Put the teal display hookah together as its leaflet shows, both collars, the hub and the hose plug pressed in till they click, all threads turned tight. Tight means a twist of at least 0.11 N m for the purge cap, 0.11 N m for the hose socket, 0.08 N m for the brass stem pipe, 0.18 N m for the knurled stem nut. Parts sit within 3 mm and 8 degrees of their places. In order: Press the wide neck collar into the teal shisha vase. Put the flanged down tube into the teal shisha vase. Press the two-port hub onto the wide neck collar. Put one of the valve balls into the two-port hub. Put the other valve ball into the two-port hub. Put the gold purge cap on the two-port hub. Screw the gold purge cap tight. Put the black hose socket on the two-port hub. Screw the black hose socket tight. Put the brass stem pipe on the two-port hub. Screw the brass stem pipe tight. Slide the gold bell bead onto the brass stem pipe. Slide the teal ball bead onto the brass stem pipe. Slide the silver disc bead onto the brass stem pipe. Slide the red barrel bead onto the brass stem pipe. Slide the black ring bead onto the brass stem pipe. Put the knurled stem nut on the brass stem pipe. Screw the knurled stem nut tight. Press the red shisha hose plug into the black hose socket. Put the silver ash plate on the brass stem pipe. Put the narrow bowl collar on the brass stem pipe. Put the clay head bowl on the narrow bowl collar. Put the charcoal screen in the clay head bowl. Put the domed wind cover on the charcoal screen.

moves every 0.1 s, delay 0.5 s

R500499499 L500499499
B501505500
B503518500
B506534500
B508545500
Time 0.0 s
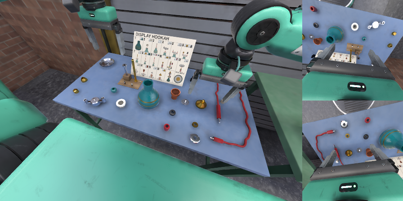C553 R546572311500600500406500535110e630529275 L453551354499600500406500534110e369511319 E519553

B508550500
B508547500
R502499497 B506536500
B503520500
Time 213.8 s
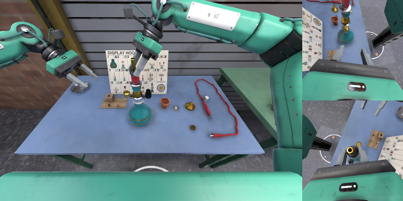C548 R478555340450582472452500588052e592525324 L434568340570569482474500403066e340537276 E500548

R531487502502491498503 L539517501499494491500e508510520
R537506496504484496500 L530513500500496495500
R541525490505478494500 L521509499
R543534486506475494500 L511504499
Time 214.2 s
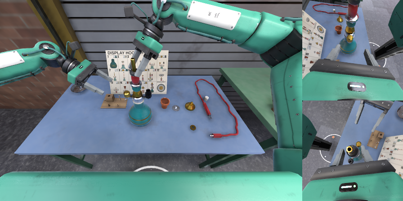C548 R480553341450582472452500588053e593524323 L451576341583555488486500401078e342540281 E500548

R543535486506475494500e518516496
R543535486507475494500e519514494
R542535487507475495500e519514493 L500499498
R541537488507475496500
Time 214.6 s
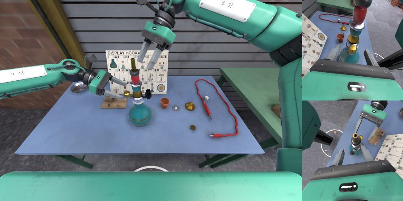C548 R493552340459585468438499578056e599526321 L465582341589545494493500400078e345543287 E500548

R539537488508475497500
R537538488508476498500
R536539488508476498500
R535540489509475499500e522519486
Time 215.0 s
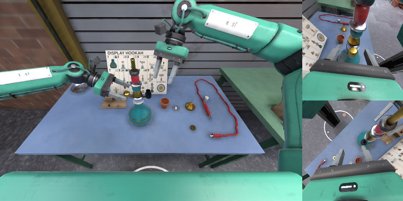C548 R511567335479591464413500550056e608533318 L467583341589545494493500400078e345543288 E500548

R533540490509474500500e524516483
R531541490509474501500
R530543489509474501500
R528544489509474502500
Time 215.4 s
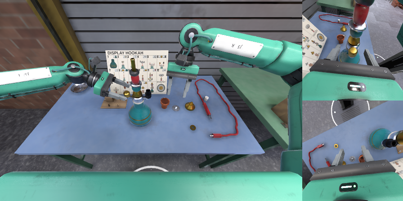C548 R527583330495595470401500516056e617542313 L466583341589545494493500400078e345543288 E500548

R526543490508474503500
R524543490508475504500
R522541491507477505500e523516469
R518533492505482504500
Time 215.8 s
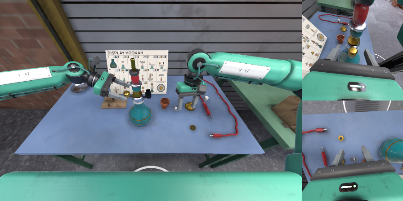C548 R541601325504598482403500477056e628550305 L466583341589545494493500400078e345543288 E500548

R512522494504488502500
R505511496502493501500
hold
R500499500
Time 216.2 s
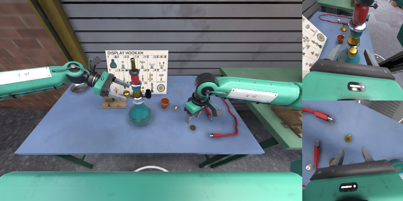C548 R551620321503600496418500443056e638559292 L466583341589545494493500400078e345543288 E500548

hold
R500500499 L502500499
R500506499 L509504498
R500512500 L517508497
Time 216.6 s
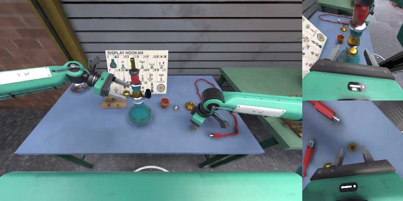C548 R555628319500600500428500430056e641561287 L466583341589545494493500400078e345543288 E500548

R500514500 L521511497
R500512500500500500460 L521511497
R500506499500500500460 L519509498
R499501499500500500460 L516507498500500500500e511498515
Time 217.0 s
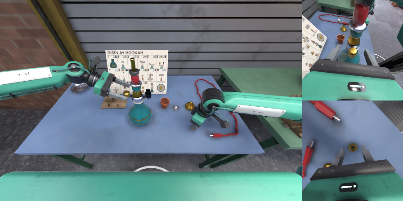C548 R555629319500600500428500430056e641561288 L468584341589545494493501400078e346543290 E500548

R499499499500500500465 L510504498
R500499499
hold
L499499499500500500460
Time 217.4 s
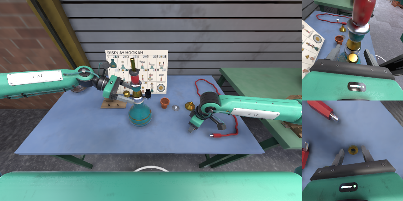C548 R555634319500600500428500430035e641564288 L476588340589546494493500400078e350543296 E500548

L500499499500500500460
L500499500500500500460
L500499500500500500490
L500499500500500500490
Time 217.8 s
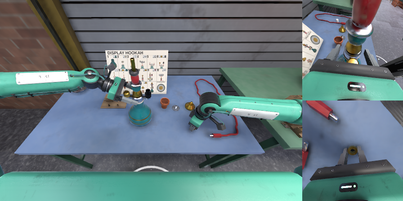C548 R555634319500600500428500430031e641564288 L479589340589546494493500400078e352543298 E500548

L500500500500500500490
R500497500 L500502500
R499485500
R497471500
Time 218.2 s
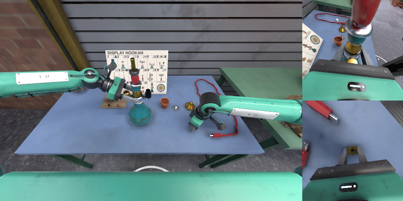C548 R555634319500600500428500430031e641564288 L479589340589546494493500400053e352543298 E500548

R490458501500499500500
R483450504500498500500e490478517 Le501502502
R480447505500497500500e486475521 Le501503502
R479447505e484474521
R479448505500498500500
R479447505500497500500
